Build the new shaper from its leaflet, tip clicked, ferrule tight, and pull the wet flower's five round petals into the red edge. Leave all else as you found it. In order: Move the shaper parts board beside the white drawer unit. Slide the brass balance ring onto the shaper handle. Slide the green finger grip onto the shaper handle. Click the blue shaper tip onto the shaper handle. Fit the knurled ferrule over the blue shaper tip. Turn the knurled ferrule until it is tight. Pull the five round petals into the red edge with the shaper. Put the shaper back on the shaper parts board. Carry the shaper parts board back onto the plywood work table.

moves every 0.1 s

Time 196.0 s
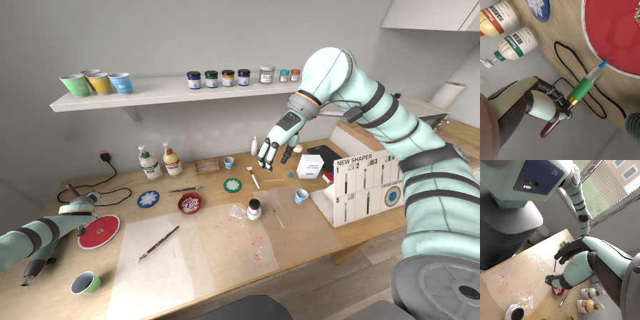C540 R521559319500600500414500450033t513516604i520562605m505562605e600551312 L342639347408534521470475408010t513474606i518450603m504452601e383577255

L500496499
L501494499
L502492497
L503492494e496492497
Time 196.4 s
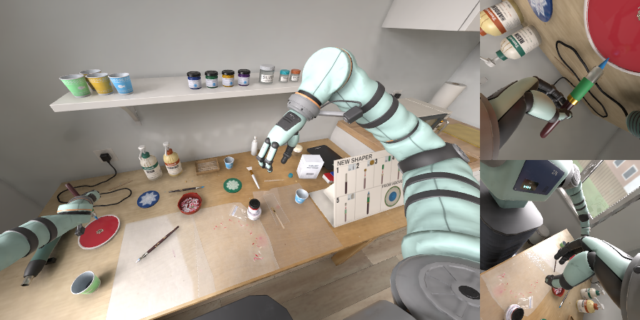C540 R521559319500600500414500450033t513516604i520562605m505562605e600551312 L342637346408534521470475408010t513474606i518450603m504452601e382576254

L503495487
L503497480
L502499476
L501500478
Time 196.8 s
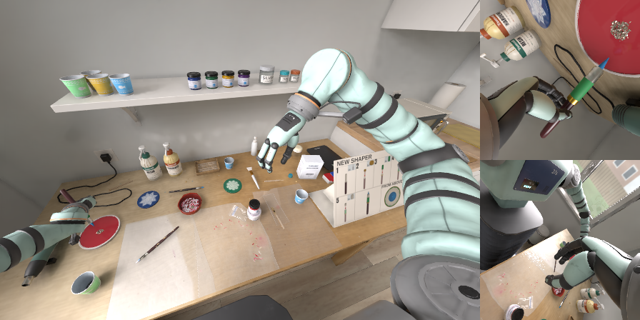C540 R521560320500600500414500450033t513516604i520562605m505562605e600551312 L343637338408534521470475408010t513474606i518450603m504452601e377574248

L501502486
L500503495
L500503499
L500502500
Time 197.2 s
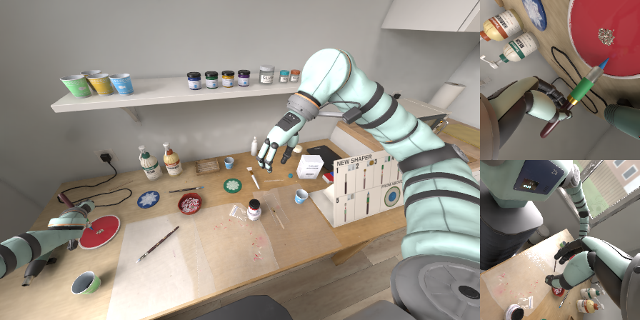C540 R521560320500600500414500450033t513516604i520562605m505562605e600551312 L343639336408534521470475408010t513474606i518450603m504452601e376574246

L498500499
L496499499
L494498499
L492498500
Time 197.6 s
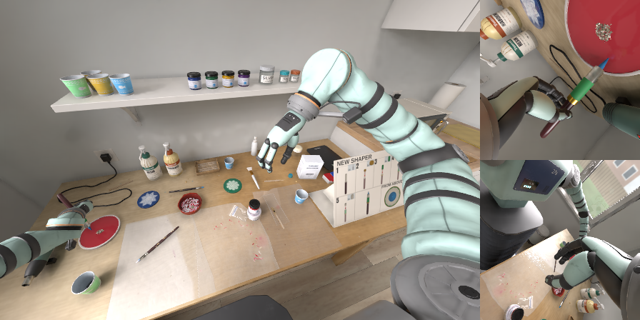C540 R521560320500600500414500450033t513516604i520562605m505562605e600551313 L341640336408534521470475408010t513474606i518450603m504452601e377575246

L491498500
L492498500
L493498500
L495498500
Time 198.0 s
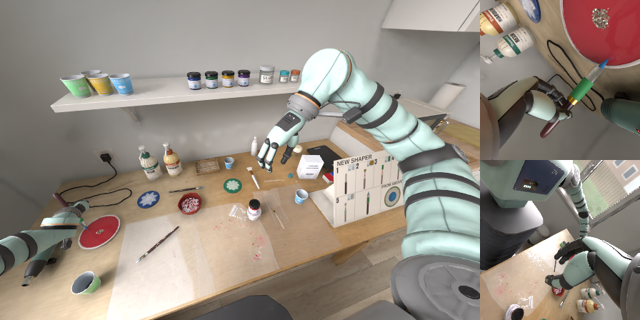C540 R521560320500600500414500450033t513516604i520562605m505562605e600551312 L337640337408534521470475408010t513474606i518450603m504452601e377575246

L497498499500500501500
L499497499
L499495499
L500494499
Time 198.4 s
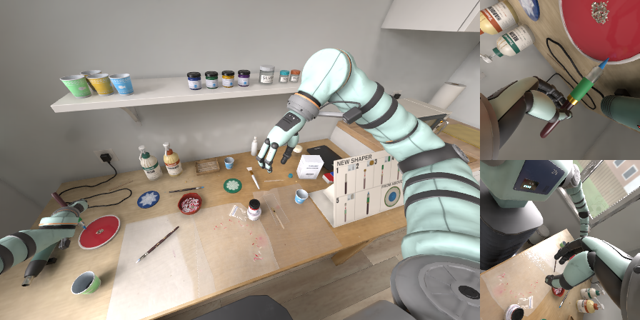C540 R521560320500600500414500450033t513516604i520562605m505562605e600551312 L336639337408533520470475408010t513474606i518450603m504452601e377575247

L503493499
L507492498
L511494493
L515497487
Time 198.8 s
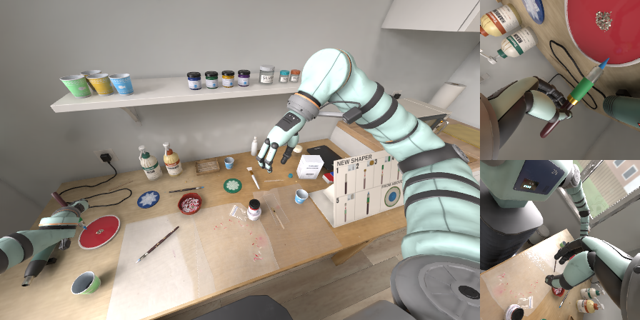C540 R521560320500600500414500450033t513516604i520562605m505562605e600551312 L340637335408533521470475408010t513474606i518450603m504452601e376573245

L518499484e494496490
L516500485
L510502491
L504503497
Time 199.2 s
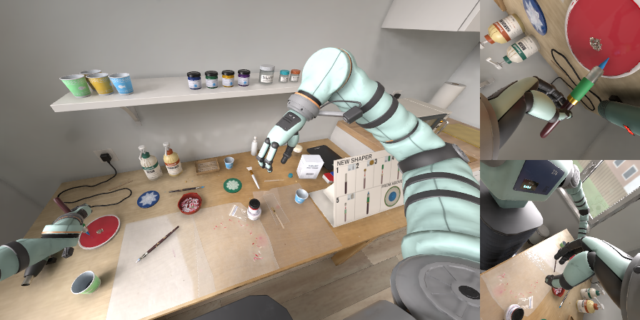C540 R521559320500600500414500450033t513516604i520562605m505562605e599551313 L345638330408533521470475408010t513474606i518450603m504452601e373572241

L501503499
L500502499
L498501497
L497499496
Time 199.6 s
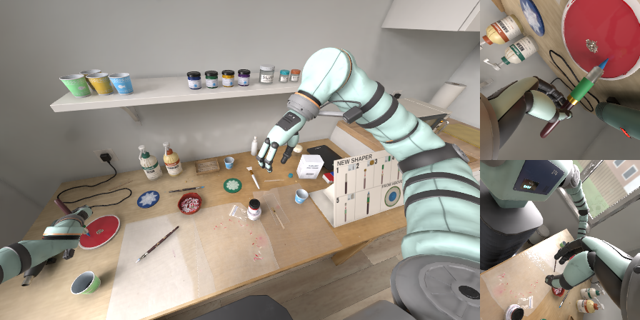C540 R521559320500600500414500450033t513516604i520562605m505562605e600551312 L344640329408533521470475408010t513474606i518450603m504452601e374573240

L495498494
L493498493
L493498493
L493498493
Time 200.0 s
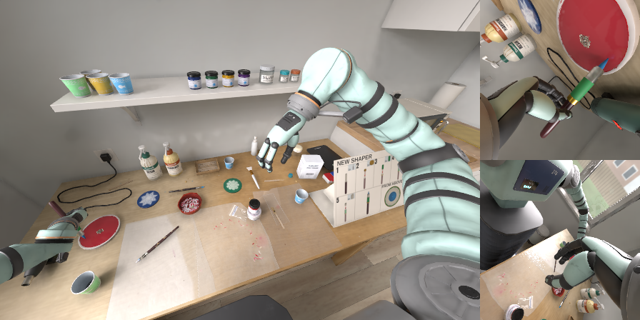C540 R521559320500600500414500450033t513516604i520562605m505562605e600551313 L341639327408533521470475408010t513474606i518450603m504452601e373573239

L494498494
L496498495
L498498497
L499498498
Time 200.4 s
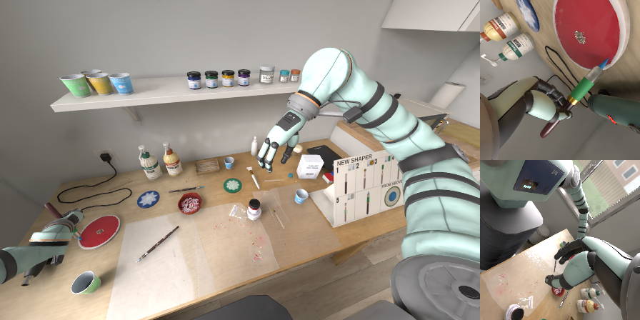C540 R521559320500600500414500450033t513516604i520562605m505562605e600551313 L339639326408534521470475408010t513474606i518450603m504452601e372572237

L500496498
L501493499
L502492501
L504493502
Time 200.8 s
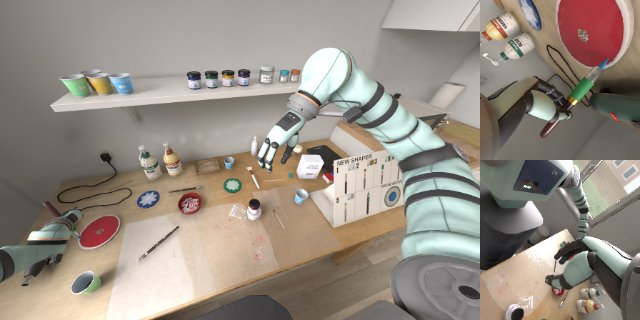C540 R521559320500600500414500450033t513516604i520562605m505562605e600551313 L340637326408533521470475408010t513474606i518450603m504452601e372571237

L503495501
hold
hold
hold
L510498500
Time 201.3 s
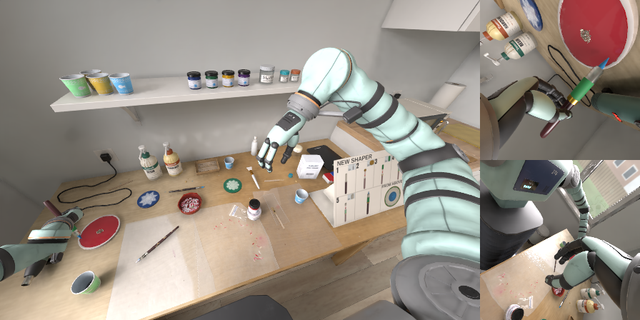C540 R521559320500600500414500450033t513516604i520562605m505562605e600551313 L341637326408533520470475408010t513474606i518450603m504452601e372571237

L520499501
L524499501
L523500501
L514502501
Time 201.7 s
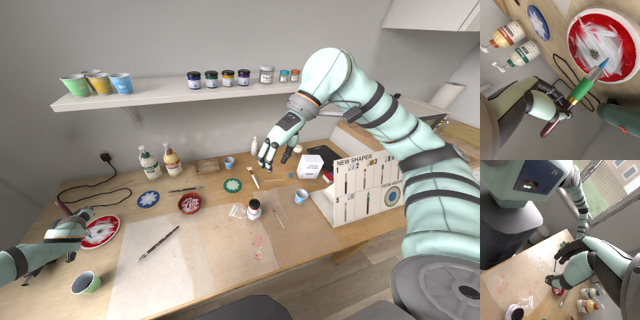C540 R521559320500600500414500450033t513516604i520562605m505562605e599551313 L350638327408534520470475408010t513474606i518450603m504452601e372572238

L505503500e503502506
L501503499
L500502498
L500501496
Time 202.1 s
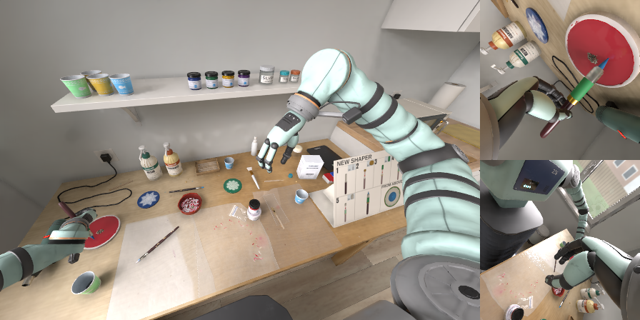C540 R521560320500600500414500450033t513516604i520562605m505562605e600551313 L350640327408533520470475408010t513474606i518450603m504452601e373573239

L500499494
L500498492
L499497490
L499498490
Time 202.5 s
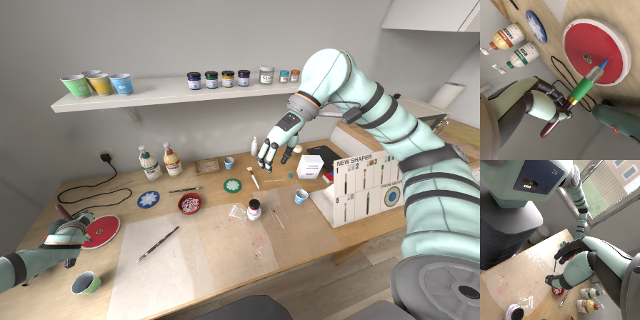C540 R521560320500600500414500450033t513516604i520562605m505562605e599551313 L350640324408533521470475408010t513474606i518450603m504452601e372573236

L500499490
L500498491
L500498493
L500498495
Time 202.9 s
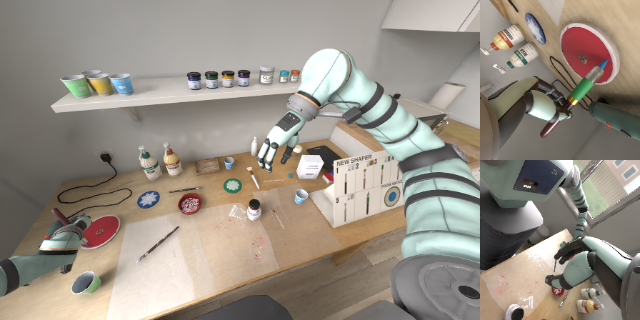C540 R521560320500600500414500450033t513516604i520562605m505562605e600551313 L350640321408533521470475408010t513474606i518450603m504452601e371572234

L500497497
L500496498
L501494499
L501492501
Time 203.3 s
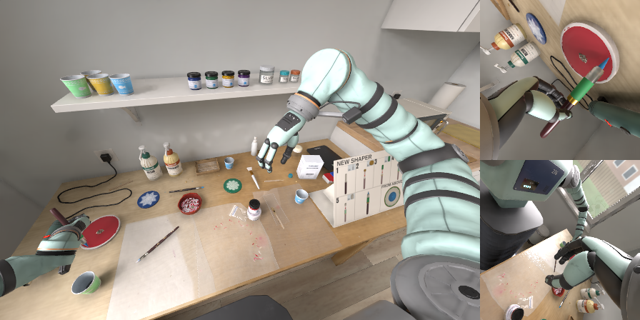C540 R521560320500600500414500450033t513516604i520562605m505562605e600551313 L350639320408533521470475408010t513474606i518450603m504452601e371571233

L502492505
L507495511
L512498515
L515499516
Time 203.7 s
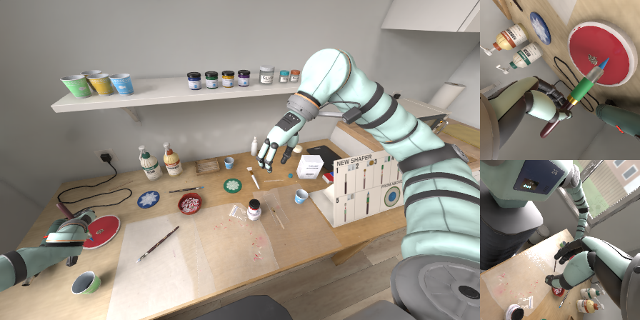C540 R521560320500600500414500450033t513516604i520562605m505562605e600551313 L353637326408533520470474408010t513474606i518450603m504452601e372572236

L515499516
L510501510
L504503502
L501503498
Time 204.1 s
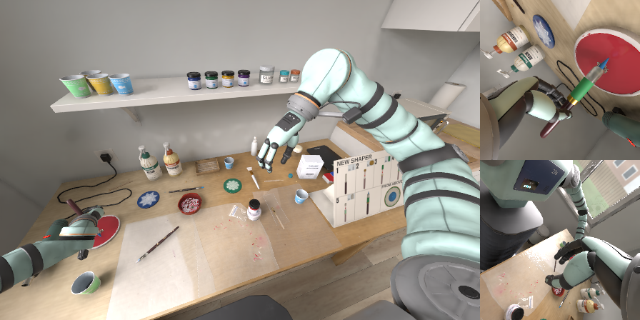C540 R521560320500600500414500450033t513516604i520562605m505562605e599551312 L356639329408533520470475408010t513474606i518450603m504452601e374575240

L501502497
L502501497
L503499496
L505498494
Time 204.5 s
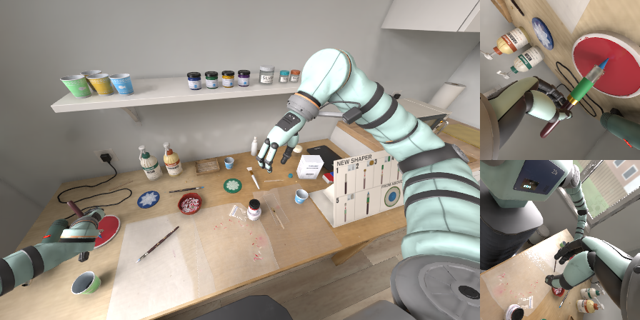C540 R521560320500600500414500450033t513516604i520562605m505562605e600551313 L357640328408533520470475408010t513474606i518450603m504452601e374575240

L506498492e498497499
L506499491
L506498492
L506498493
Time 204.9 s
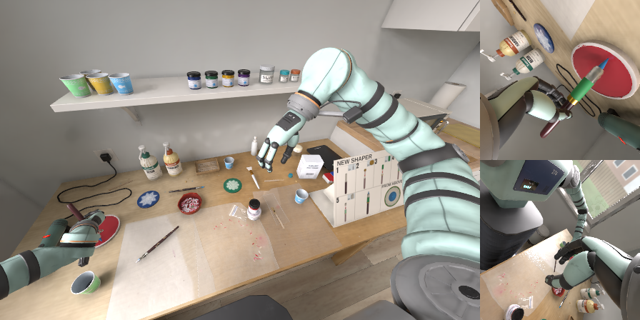C540 R521559320500600500414500450033t513516604i520562605m505562605e599551313 L359639325408533521470475408010t513474606i518450603m504452601e373574238

L505498494
L503498496
L502498497
L501496498
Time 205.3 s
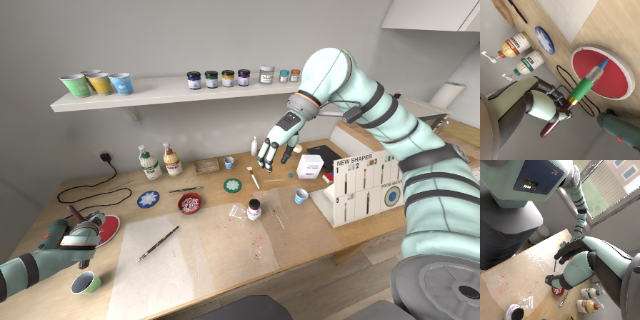C540 R521559320500600500414500450033t513516604i520562605m505562605e599551313 L361639323408534521470475408010t513474606i518450603m504452601e373574237

L500494500
L498492502
L497491503
L496489504
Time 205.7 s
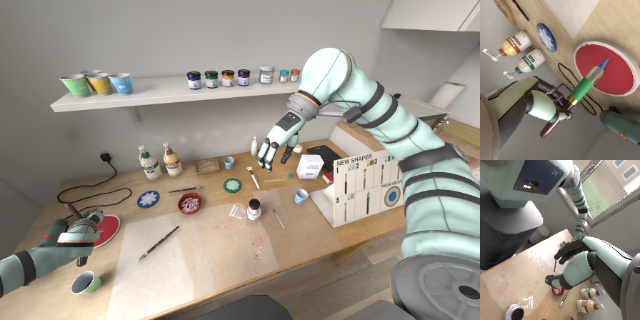C540 R521559320500600500414500450033t513516604i520562605m505562605e599551313 L360637324408533521470475408010t513474606i518450603m504452601e373573237

L494486506
L492482509
L492481510
L493483507
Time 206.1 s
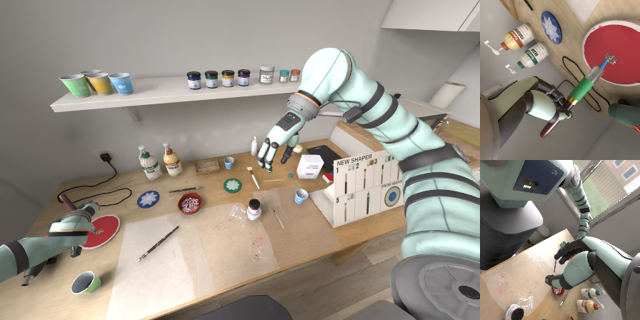C540 R521559320500600500414500450033t513516604i520562605m505562605e599551313 L356630329408533520470475408010t513474606i518450603m504452601e372569238

L496488504
L498493502
hold
hold
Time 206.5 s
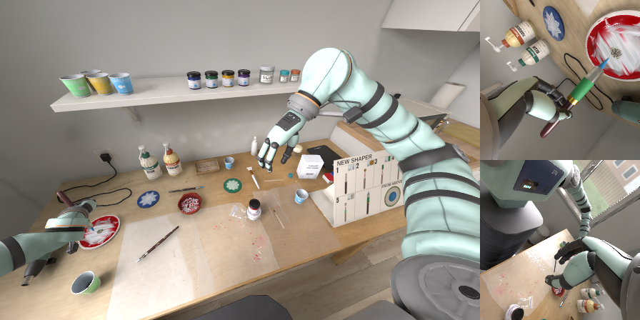C540 R521559320500600500414500450033t513516604i520562605m505562605e599551313 L355628330408533520470475408010t513474606i518450603m504452601e372568239

hold
hold
L493504504
L484510508
L481513509
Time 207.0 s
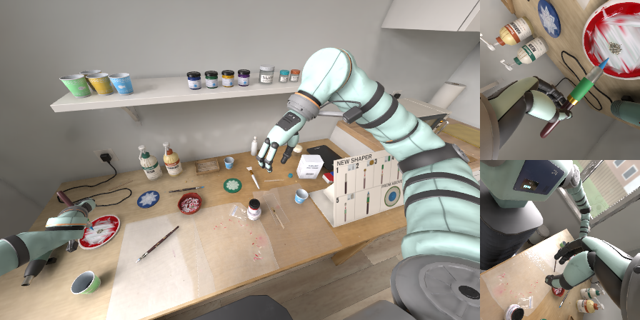C540 R521559320500600500414500450033t513516604i520562605m505562605e599551313 L352630332408533520470475408010t513474606i518450603m504452601e372569240

L482513509
L481513509
L483512508
L490508504
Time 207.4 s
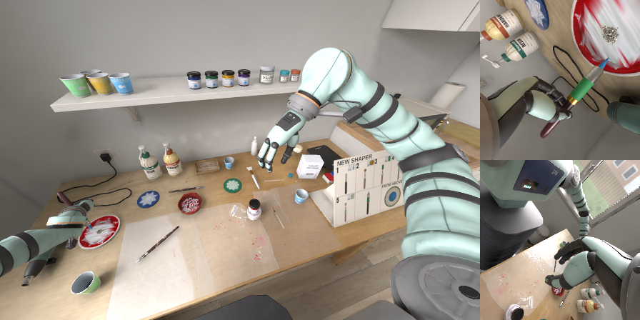C540 R521559320500600500414500450033t513516604i520562605m505562605e600551312 L343637336408533520470474408010t513474606i518450603m504452601e376574245

L497505501
L500503499
L499501499
L498500500
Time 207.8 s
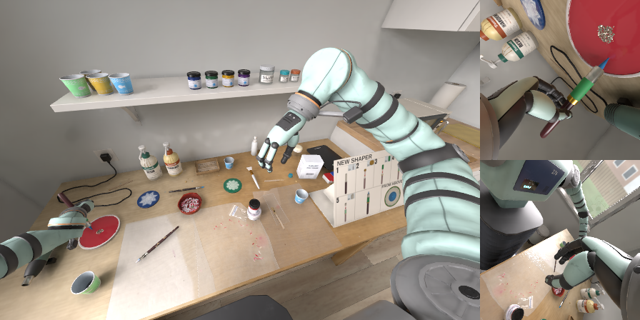C540 R521559320500600500414500450033t513516604i520562605m505562605e600551312 L342639336408533520470475408010t513474606i518450603m504452601e377575246

L496499500
L493498500
L492498500
L491498499e502497505
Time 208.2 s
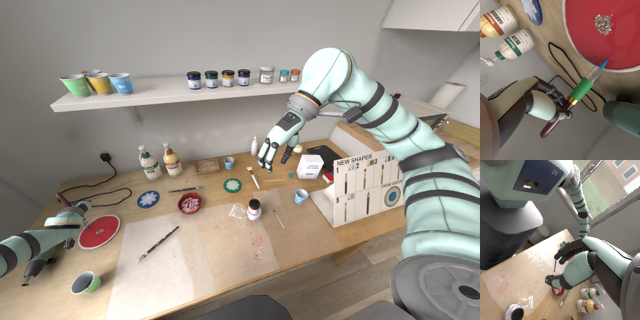C540 R521559320500600500414500450033t513516604i520562605m505562605e600551312 L339640337408534520470475408010t513474606i518450603m504452601e377576246

L491498499
L492498500
L495498500
L497497499
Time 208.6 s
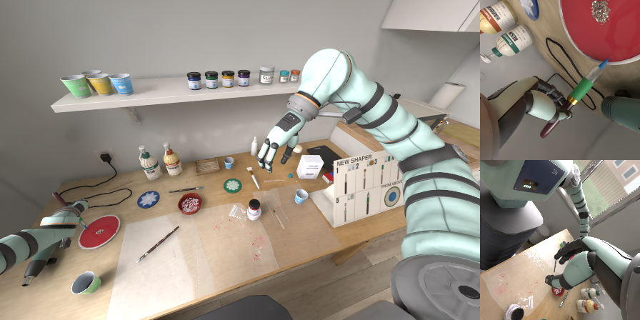C540 R521560320500600500414500450033t513516604i520562605m505562605e600551312 L336640337408534521470475408010t513474606i518450603m504452601e378575248

L498497499
L499496499
L501494499
L503492499
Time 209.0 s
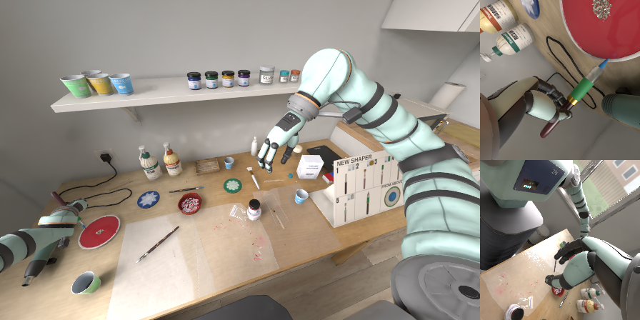C540 R521560320500600500414500450033t513516604i520562605m505562605e600551312 L335638337408533520470475408010t513474606i518450603m504452601e377574247

L506492499
L513495503
L519498508
L521499510
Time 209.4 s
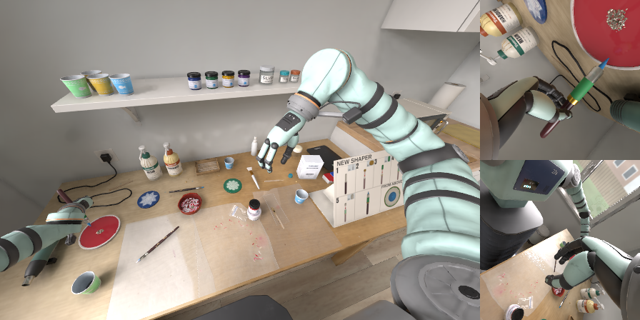C540 R521560320500600500414500450033t513516604i520562605m505562605e600551313 L341637340408534521470475408010t513474606i518450603m504452601e377574248

L520500509
L513501505
L505503501
L500503499
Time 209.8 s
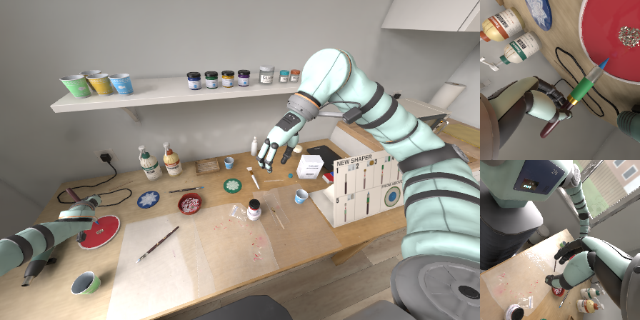C540 R521560320500600500414500450033t513516604i520562605m505562605e599551312 L345639342408533520470475408010t513474606i518450603m504452601e379576250

L499502500
L499500501
L498499503
L496498505
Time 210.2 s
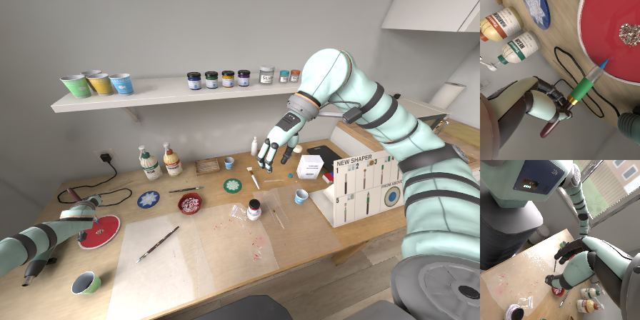C540 R521560320500600500414500450033t513516604i520562605m505562605e600551312 L344640343408533521470475408010t513474606i518450603m504452601e380577252

L495498506
L495498506
L495497506
L495497505
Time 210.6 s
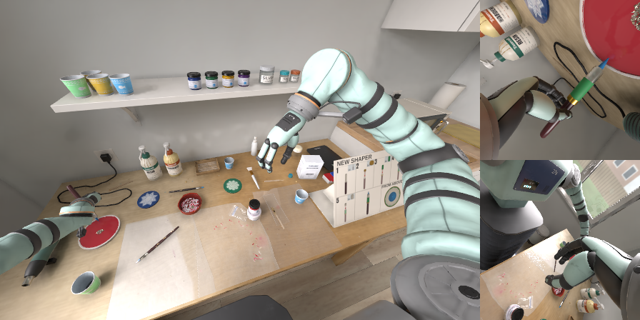C540 R521560320500600500414500450033t513516604i520562605m505562605e600551312 L342639346408533520470475408010t513474606i518450603m504452601e383577255

L497498504
L498498502
hold
L500496499
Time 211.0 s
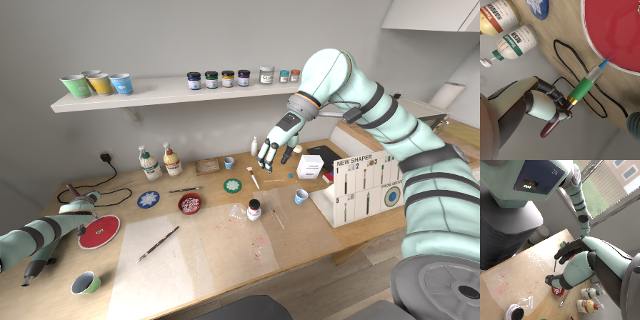C540 R521560320500600500414500450033t513516604i520562605m505562605e600551312 L341639348408533520470475408010t513474606i518450603m504452601e384578256

L501494499
L502492497
L504491495
L510491492
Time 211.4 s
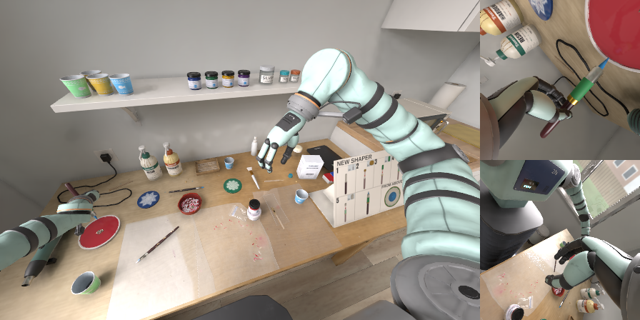C540 R521560320500600500414500450033t513516604i520562605m505562605e600551312 L341637347408533521470475408010t513474606i518450603m504452601e382576255

L517490488e490490490
L524487484
L528485481
L529484480
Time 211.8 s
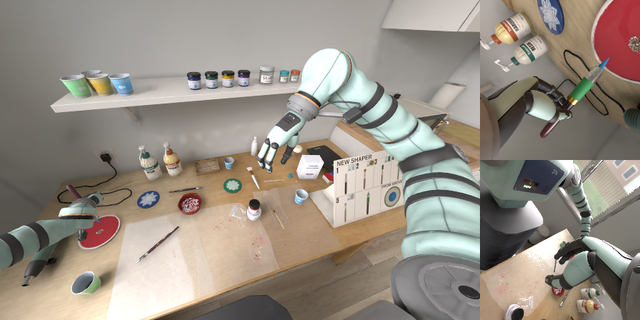C540 R521560320500600500414500450033t513516604i520562605m505562605e600551312 L353632340408533521470475408010t513474606i518450603m504452601e377571248

L528485481
L522489486
L514493491
L507495495
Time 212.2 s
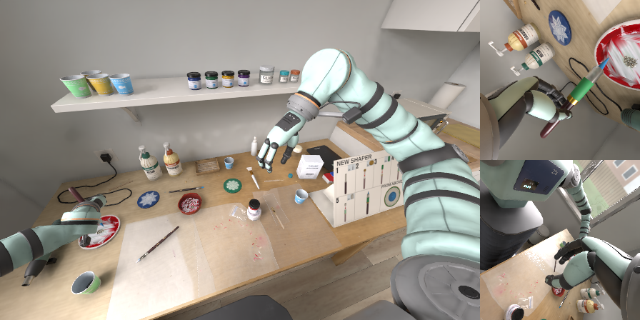C540 R521560320500600500414500450033t513516604i520562605m505562605e599551313 L361628335408533521470475408010t513474606i518450603m504452601e374569244

hold
hold
hold
hold
L503490498501500499500
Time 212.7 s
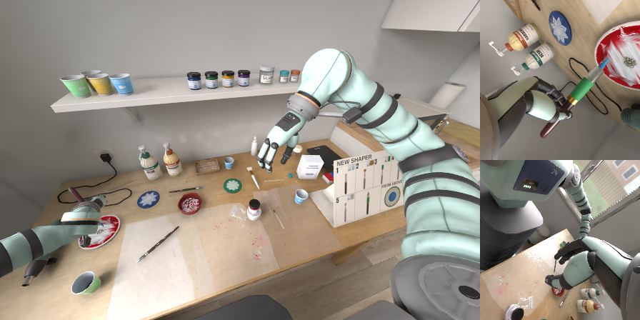C540 R521560320500600500414500450033t513516604i520562605m505562605e599551312 L361627334408534521470475408010t513474606i518450603m504452601e374569243

L506480497502500497500
L508471496503500496500
L509463495504499495500e493480493
L512454494506499494500e492475490
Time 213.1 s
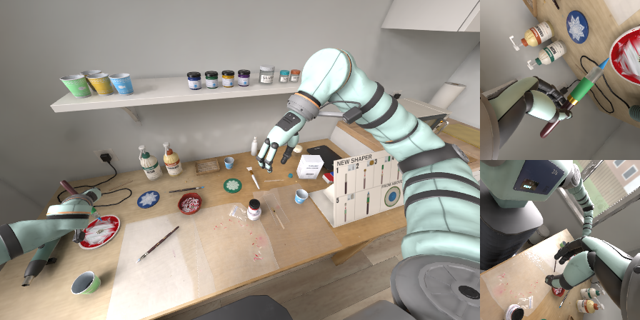C540 R521559320500600500414500450033t513516604i520562605m505562605e600551312 L365614333410539522469482407010t513474606i518450603m504452601e371563240

L514446493507499493500e493474489
L517441493508498491500e494473488
L521441492509498488500e495474487
L528449492513498480500e496480486
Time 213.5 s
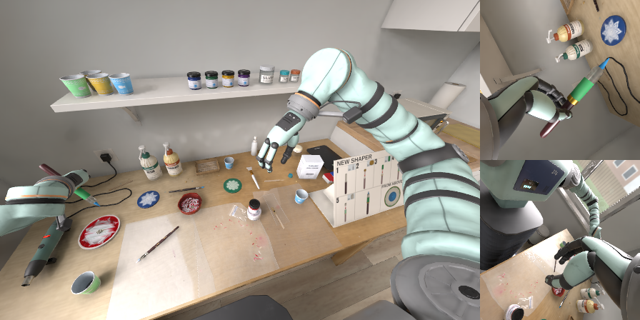C540 R521559320500600500414500450033t513516604i520562605m505562605e599551313 L374590330417550526470500405010t513474606i518450603m504452601e368551234

L536459494518498472500e498486489
L540474495520498467500
L542487496520498463500
L544494497520499461500
